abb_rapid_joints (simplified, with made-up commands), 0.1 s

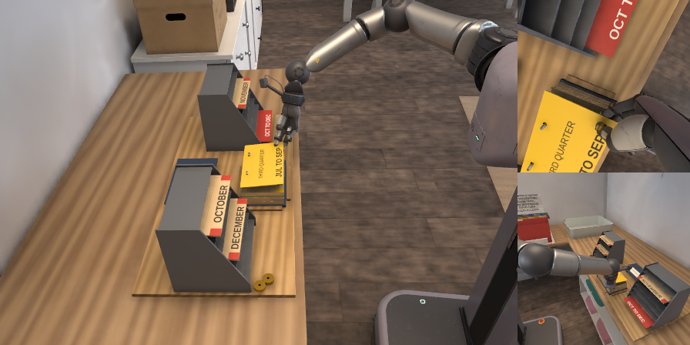R joints 99 54 54 81 129 47 -60, 560 -190 860, 34 84 -43, -19 -39 -90, 0, tips 16 49 98, 21 56 106, 5 55 107, -8 32 49. Torso joints 766. Base. Camera 419 772 1561, 15 -76 -64, -99 -15 -6
MoveAbsJ [99.4,53.8,54.0,81.3,128.5,46.9,-60.2], v10, fine, tool0;
g_MoveTo 0.0;
Set_thumb [15.8,48.9,98.0];
Set_index [21.1,55.8,106.0];
Set_middle [5.4,54.7,106.8];
Set_ring [-8.3,32.0,48.8];
Set_torso [766.0];
Set_base [0.0,0.0,0.0];

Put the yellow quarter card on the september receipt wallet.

MoveAbsJ [97.8,49.7,54.7,74.7,132.1,54.2,-60.4], v300, fine, tool0;
g_MoveTo 0.4;
Set_thumb [18.0,64.4,87.0];
Set_index [18.5,41.8,101.4];
Set_middle [4.7,46.0,103.1];
Set_ring [-8.3,32.0,48.7];
